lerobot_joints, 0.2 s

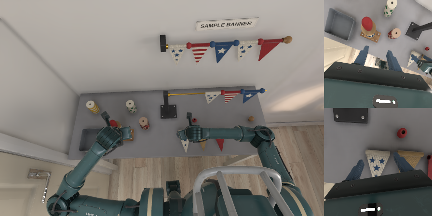R joints 68 9 -82 102 -129 92 71, 421 57 44, 31 9 -95, 30 -96 0, 85. L joints 49 82 -20 130 -92 104 53, 364 363 243, 35 7 -94, 19 -98 0, 52. Torso joints 404. Base. Camera 136 146 990, 42 4 -91, -2 -100 -5
{"right_j1.pos": 67.8, "right_j2.pos": 9.4, "right_j3.pos": -82.2, "right_j4.pos": 102.4, "right_j5.pos": -129.0, "right_j6.pos": 92.5, "right_j7.pos": 71.0, "right_grip.pos": 78, "left_j1.pos": 49.3, "left_j2.pos": 82.3, "left_j3.pos": -19.8, "left_j4.pos": 129.8, "left_j5.pos": -92.1, "left_j6.pos": 104.0, "left_j7.pos": 52.9, "left_grip.pos": 47, "t1.pos": 404.3, "forward.pos": 0.0, "left.pos": 0.0, "turn_left.pos": 0.0}

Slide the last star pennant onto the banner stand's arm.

{"right_j1.pos": 66.4, "right_j2.pos": 9.3, "right_j3.pos": -83.5, "right_j4.pos": 100.1, "right_j5.pos": -130.8, "right_j6.pos": 89.8, "right_j7.pos": 70.0, "right_grip.pos": 78, "left_j1.pos": 49.3, "left_j2.pos": 82.3, "left_j3.pos": -19.8, "left_j4.pos": 129.8, "left_j5.pos": -92.1, "left_j6.pos": 104.1, "left_j7.pos": 52.9, "left_grip.pos": 47, "t1.pos": 404.3, "forward.pos": -0.1, "left.pos": -0.1, "turn_left.pos": 0.0}
